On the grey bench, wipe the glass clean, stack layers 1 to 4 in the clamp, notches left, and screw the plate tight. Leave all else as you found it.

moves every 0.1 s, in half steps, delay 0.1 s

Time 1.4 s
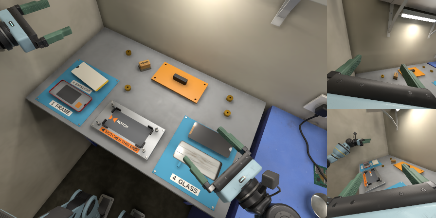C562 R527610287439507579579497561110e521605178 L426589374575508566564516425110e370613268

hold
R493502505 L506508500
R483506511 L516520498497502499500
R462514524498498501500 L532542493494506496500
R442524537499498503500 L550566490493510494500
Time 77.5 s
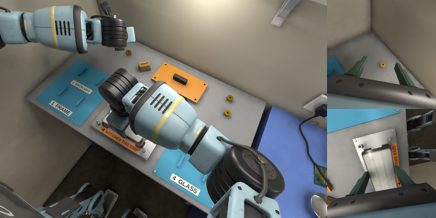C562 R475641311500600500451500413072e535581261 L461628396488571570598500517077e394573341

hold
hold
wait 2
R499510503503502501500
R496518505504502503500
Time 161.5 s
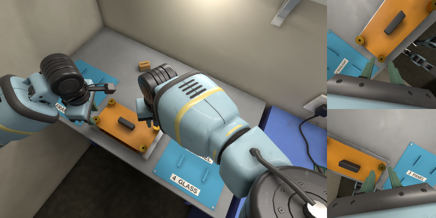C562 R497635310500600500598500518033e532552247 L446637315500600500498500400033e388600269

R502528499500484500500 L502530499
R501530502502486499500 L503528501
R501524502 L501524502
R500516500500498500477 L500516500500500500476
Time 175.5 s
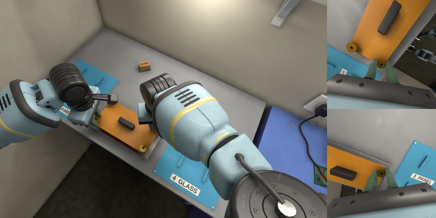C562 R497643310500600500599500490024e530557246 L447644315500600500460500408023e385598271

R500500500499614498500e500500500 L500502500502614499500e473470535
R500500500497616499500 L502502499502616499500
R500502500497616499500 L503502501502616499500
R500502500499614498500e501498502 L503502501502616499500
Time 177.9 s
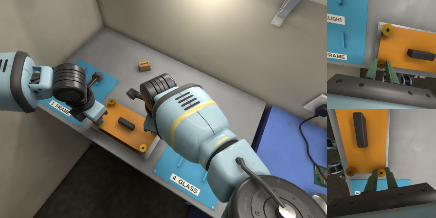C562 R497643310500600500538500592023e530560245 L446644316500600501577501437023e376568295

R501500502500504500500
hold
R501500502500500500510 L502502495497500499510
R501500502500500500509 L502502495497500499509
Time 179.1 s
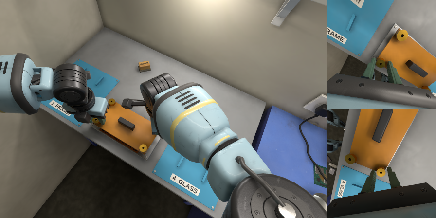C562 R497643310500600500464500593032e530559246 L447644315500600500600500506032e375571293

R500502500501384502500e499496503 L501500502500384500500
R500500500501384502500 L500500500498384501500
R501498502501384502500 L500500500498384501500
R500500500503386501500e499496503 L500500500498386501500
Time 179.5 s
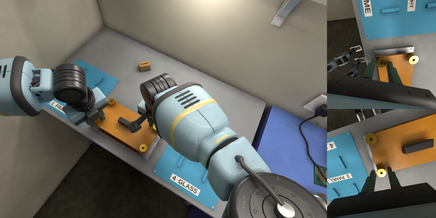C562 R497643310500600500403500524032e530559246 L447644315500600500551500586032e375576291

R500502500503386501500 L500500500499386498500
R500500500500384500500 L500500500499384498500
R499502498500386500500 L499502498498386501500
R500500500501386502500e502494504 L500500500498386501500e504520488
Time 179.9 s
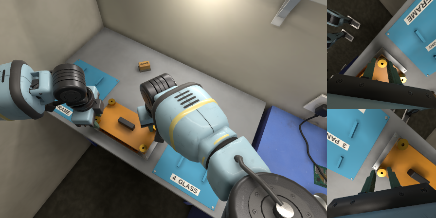C562 R497643310500600500418500442032e530559246 L447644315500600500469500595032e376581287

R503500501501386502500 L500500500500386500500
R500500500501384502500 L500500500500386500500
R497500499501384502500 L500502500497384499500
R500500500503386501500e499494503 L499500503497384499500
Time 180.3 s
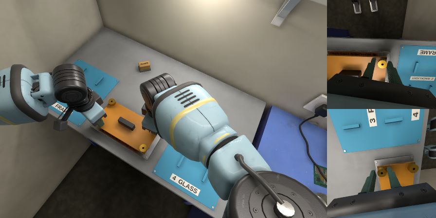C562 R497643310500600500480500402032e530558246 L447644315500600500413500549032e377586283

R500500500503386501500 L500500500500384500500
R500498500501384502500 L500500500500386500500
R502502499500384500500 L499502498497386499500e513526478
R500500500503384501500 L498500501498384501500
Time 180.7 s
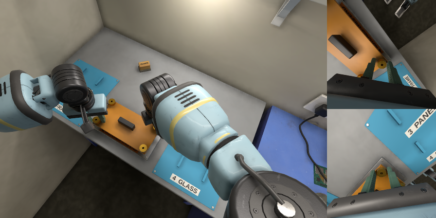C562 R497643310500600500569500427032e530558246 L447644315500600500410500456032e380592278

R498500501501384502500e499494503 L500500500500384500500
R500500500501386502500 L501500502500386500500
R501500502503386501500 L500500500500386500500
R500500500501388502478e498498501 L500502500500388500478e524524469
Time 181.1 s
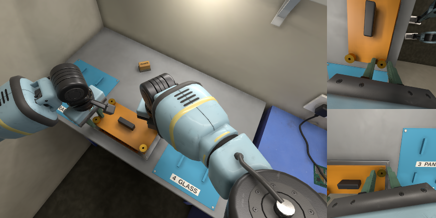C562 R497643310500600500600500494032e530557246 L447644315500600500464500407032e385598271

R500500500500424500500 L500502500500424500500
R500500500500468500500 L498500501500470500500
L498500501500494500500
R501500502500504500500 L498500501500502500500
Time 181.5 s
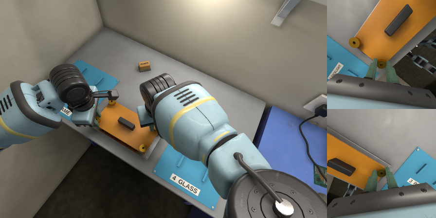C562 R497643310500600500596500528024e530557247 L447644315500600500498500400023e387600268

R501500502500540500500 L500500500500540500500
R501500502499584498500 L500500500500586500500
R501500502499610498500e502498499 L500500500501610502500
R500500500499614498500 L500500500503616501500
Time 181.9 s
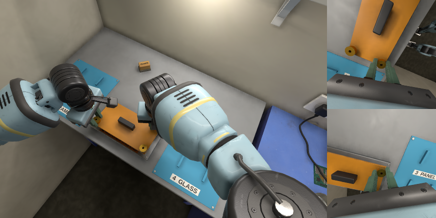C562 R497643310500600500594500467023e530557247 L447644315500600500441500420023e383597273

R500500500499614498500 L500500500502616499500
R500500500499616498500e500498500 L501500502502616499500e479468532
R500500500499616498500 L503500501502616499500
R500500500499614498500 L503500501502614499500
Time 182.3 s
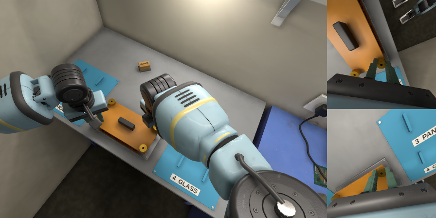C562 R497643310500600500547500412023e530557246 L446644315500600500402500482023e379591279

R500500500497616499500 L503500501502614499500
R500500500497616499500e496498502 L503500501502614499500
R501500502499614498500 L504500500502616499500
R501500502499614498500 L504500500502616499500
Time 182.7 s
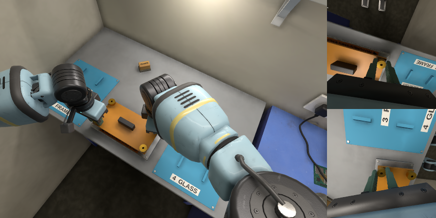C562 R497643310500600500455501411023e530558246 L446644315499600500429500570023e377585284

R501500502497616499500 L506500500502616499500
R501500502498616501500e496500502 L506500500502616499500
R501500502500616500500 L506500498502616499500
R501500502499616498500 L506500498500616500500
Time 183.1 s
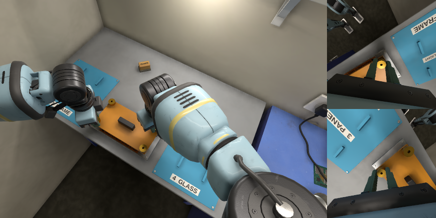C562 R497643310500600500403500476023e530558246 L446644315500600500506500600023e375580288

R501500502499616498500 L506500498500616500500
R501500502499616498500e501498502 L506500498502616499500e499474518
R501500502499614498500 L507500495501616497500
R501500502499614498500 L507500495500616500500
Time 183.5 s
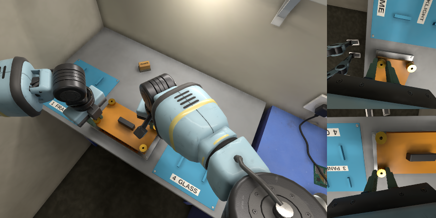C562 R497643310500600499418500558023e530559246 L446644316499600500579500561023e375574292

R501500502499616498500 L505500496500616500500
R501500502499616498500e500500500 L505500496499616498500
R501500502499614498500 L505500496499616498500
R503500501499614498500 L504500494500616500500
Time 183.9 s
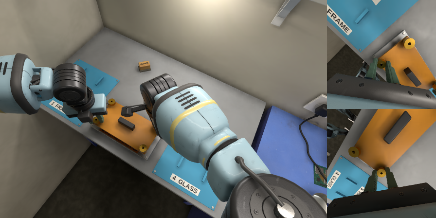C562 R497643310499600500490500599023e530559246 L446644316499600500598501480023e376570294

R503500501499616498500e497500499 L504500494500616500500
R503500501499586498500 L504500494500586500500
R503500501499540498500 L504500494500540500500
hold
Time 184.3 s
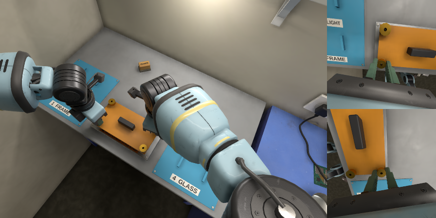C562 R497643310499600500538500592023e530559245 L446644316500600501577501436023e376567295

hold
R503500501500500500510 L502500495497500499510
R503500501500500500509 L502500495497500499509
R500500500 L503500497500500500500
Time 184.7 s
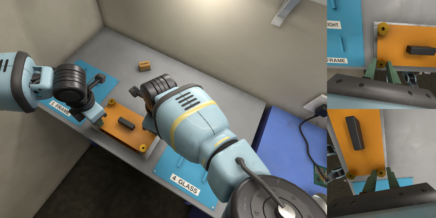C562 R498643310499600500539500592032e530559245 L446644315500600500576500436032e376568295

hold
R499500498500488500500 L500500500500488500500
R500500500500448500500 L501500502500448500500
R500500500500406500500 L500500500500406500500e498512496
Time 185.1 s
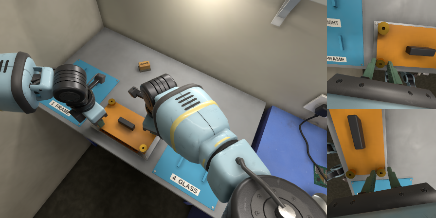C562 R497643310500600500523500597032e530560245 L447644315500600500586500449032e376568295

R500500500500388500500 L500500500498388501500
R500500500501386502500e499494503 L498500501497386499500
R500498500501386502500 L501498502499386498500
R500500500501384502500 L500502500500384500500
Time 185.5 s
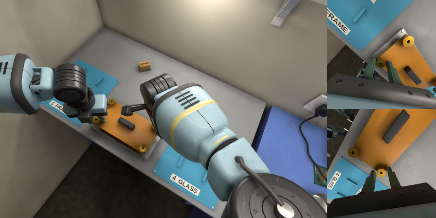C562 R497643310500600500435500576032e530559246 L447644315500600500592500540032e375572293

R500502500501386502500e499498503 L499502498498384501500
R501500502501384502500 L500500500498384501500
R500498500501384502500 L501500502500386500500
R499500498501386502500e501496502 L500500500500386500500
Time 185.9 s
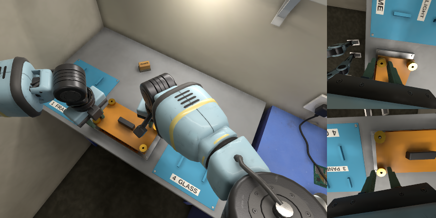C562 R497643310500600500401500510032e530559246 L447645315500600500540500592032e375577290

R502500499503386501500 L500500500497386499500
R501500502503384501500 L500500500497384499500e503518486
R500502500500384500500 L500502500498384501500
R500500500500386500500e497496503 L500500500500386500500
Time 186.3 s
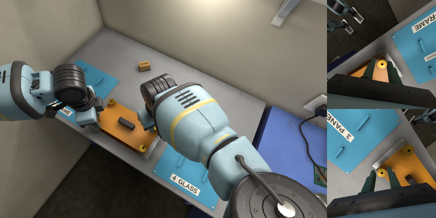C562 R497643311500600500427500432032e529558246 L447644315500600500457500590032e376582286

R499502498501386502500 L499502498500386500500
R500498500501384502500 L500500500500384500500
R500498500501384502500e498494501 L501498502497384499500
R500500500501386502500 L500500500497386499500
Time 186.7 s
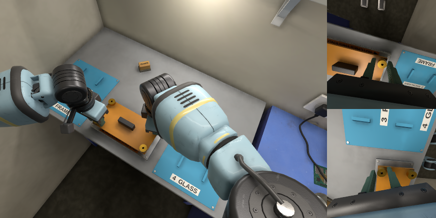C562 R497643310500600500514500401032e530558246 L447644315500600500401501516032e378588282

R500500500503386501500 L498500501500386500500e511522478
R500502500503386501500 L500502500500386500500
R501500502501384502500 L501500502500384500500
R500502500501384502500e499496503 L500500500497384499500
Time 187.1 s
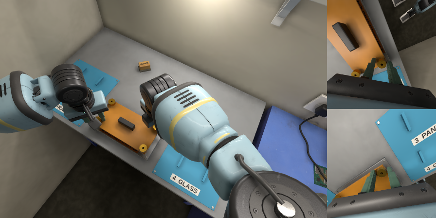C562 R497643310500600500577500437032e530558246 L447644315500600500417500445032e381593276

R500500500501384502500 L498500501497386499500
R500498500503386501500 L500500500500386500500
R500500500501392502478 L500500500500390500478e523522471
R500502500500428500500 L500500500500428500500
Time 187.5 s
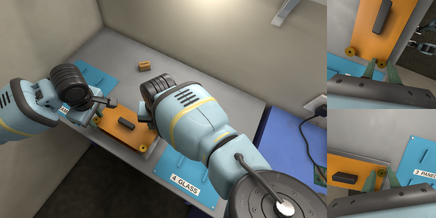C562 R497643310499600500598501522024e530557246 L447644315500600500493500400024e386599270

R500500500500470500500 L500500500500472500500
hold
R500500500500506500500 L500500500500506500500
R500500500500544500500 L500500500500544500500
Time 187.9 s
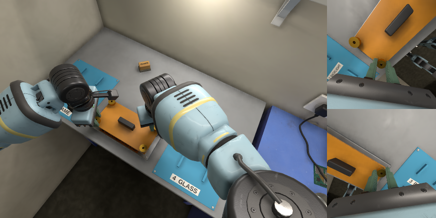C562 R497643310500600500597500523023e529557246 L447644315500600500493500400023e386600269

R500500500499588498500e501496502 L500500500501588502500
R500500500499610498500 L500500500503610501500
R500500500499614498500 L502500499502614499500
R500500500499616498500e498498501 L502500499502616499500
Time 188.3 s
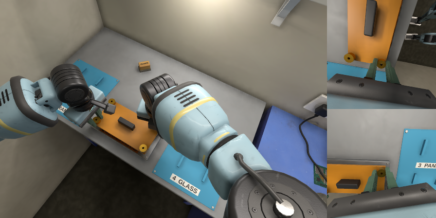C562 R497643310500600500589500455023e530558246 L446644315500600500431500428023e382595275

R500500500499614498500 L502500499502616499500
R500500500499614498500 L503500501502614499500
R500500500497616499500 L503500501502616499500e484470530
R500500500497616499500 L503500501502616499500
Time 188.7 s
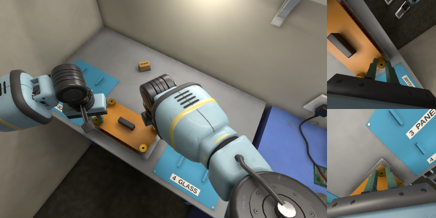C562 R497643310500600501525501403023e530558246 L446645315500600500400500505023e378589281

R500500500497616499500e496498502 L504500500502614499500
R500500500497616499500 L504500500502614499500
R501500502497616499500 L504500500502616499500
R501500502499614498500e496500502 L504500500502616499500
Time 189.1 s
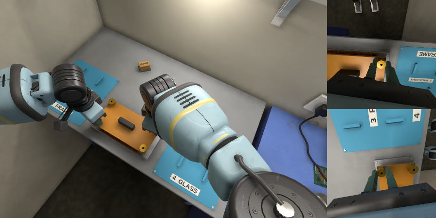C562 R497643310500600500434500424023e530558246 L446645315500600500447500585023e376583286

R501500502499614498500 L506500498502616499500
R501500502499616498500 L506500498502616499500
R501500502500616500500e500502500 L506500498502616499500
R501500502500616500500 L506500498502616499500
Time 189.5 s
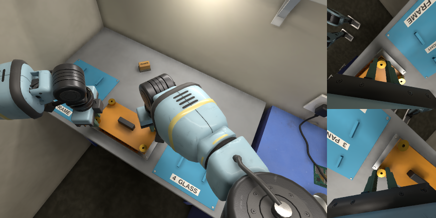C562 R497643310500600500401500489023e529558246 L446645315500600500519500598023e375578289

R501500502499614498500 L506500498502616499500
R501500502499614498500e501500502 L505500496502616499500
R501500502499616498500 L505500496500614500500
R501500502499616498500 L505500496500614500500
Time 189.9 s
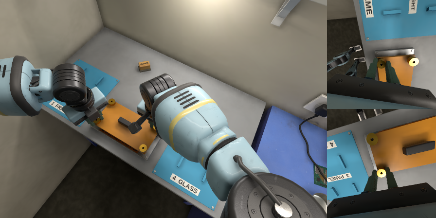C562 R497643310500600499426500568023e530559246 L446645316499600500586500550023e375573292

R503500501499616498500 L505500496500616500500e503476514
R501500502499616498500 L505502496502618499500
R500500500499616498500e500498500 L504502498502618499500
R498500501499616498500 L504500500501616497500
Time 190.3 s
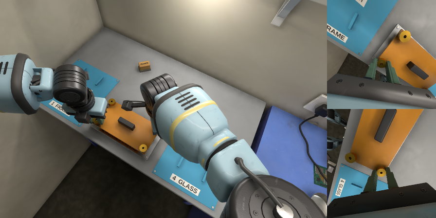C562 R497643310500600500512500599024e530560246 L446645315499600500591501459024e376569295

R501500502499584498500 L507500501499582498500
R501500502500538500500 L506500498500538500500
hold
L506498498499502498500
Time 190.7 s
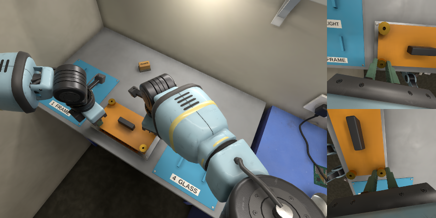C562 R497643310500600500539500592024e530560245 L446645315499600500577501436024e376567296

hold
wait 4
R503500501500500500512 L506498498499500498512
hold
hold
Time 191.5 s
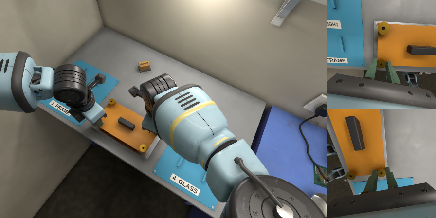C562 R498643310500600500539500592036e530560245 L447644315500600500576500435036e376567296

hold
R497496499 L500498500
R499484498 L500484500
R501466493500500500524 L500464500500500500524
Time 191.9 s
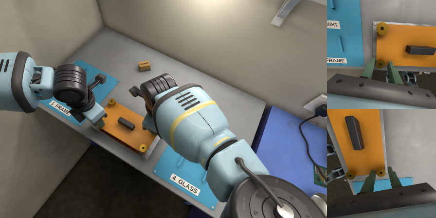C562 R497642310500600500539500592036e531559245 L447644315500600500576500436036e376567296

R502442478e547460494 L500438500
R504426457 L498424501
R506420435 L498422501
R506426424 L499434498
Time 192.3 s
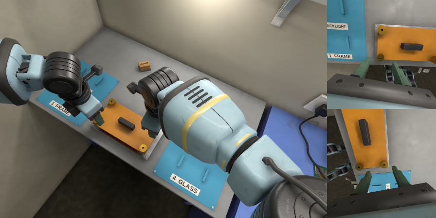C562 R498630304500600500539500592060e544550242 L447630315500600500576500436060e373560298

R506436431 L500456500
R505450444 L500478500
R503468464e527476487 L500492500
R501482482
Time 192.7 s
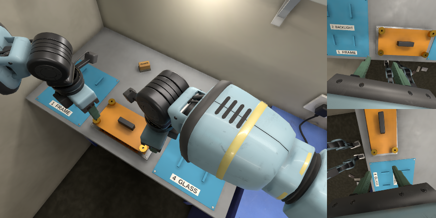C562 R499617290500600501539500592060e554543237 L447622315500600500576500436060e372558299

hold
hold
R500500500
hold
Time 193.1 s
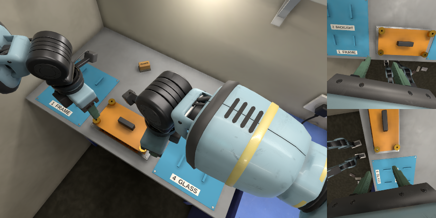C562 R499616289500600500539500592060e555543237 L447622315500600500576500436060e372558299

R500500500500498500500
hold
hold
hold
hold
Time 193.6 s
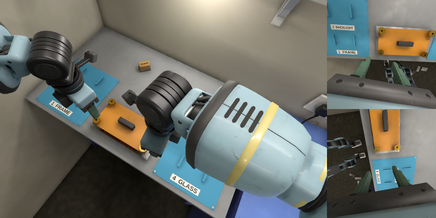C562 R499616289500600500538500592060e555543237 L447622315500600500576500436060e372558299

hold
hold
hold
hold
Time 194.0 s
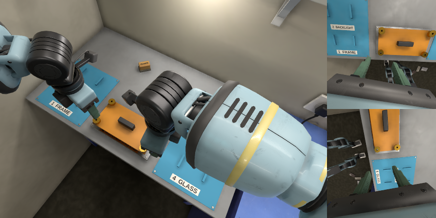C562 R499616289500600500538500592060e555543237 L447622315500600500576500436060e372558299

hold
hold
hold
hold
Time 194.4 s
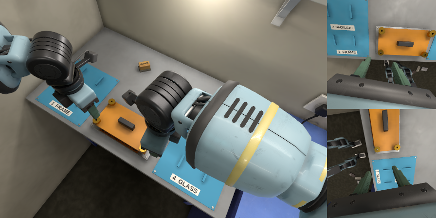C562 R499616289500600500538500592060e555543237 L447622315500600500576500436060e372558299

done
